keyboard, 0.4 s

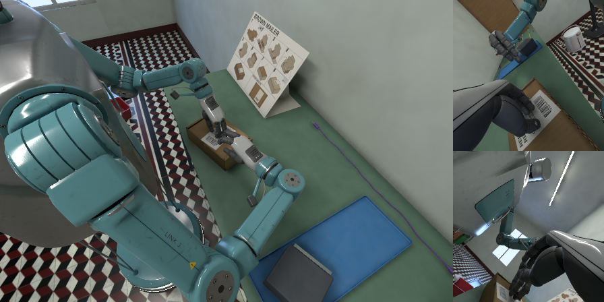R -17 506 407, -56 56 61, -38 -83 41, 16, tips 15 31 125, 21 62 126, 4 62 126. L -56 579 532, 0 100 0, -68 0 73, 20, tips 16 -29 124, 21 -64 125, 4 -64 125. Base. Camera 1467, -2 79 61, 100 2 0

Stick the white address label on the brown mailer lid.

L> a12 f9 s11 thumb -1 0 0
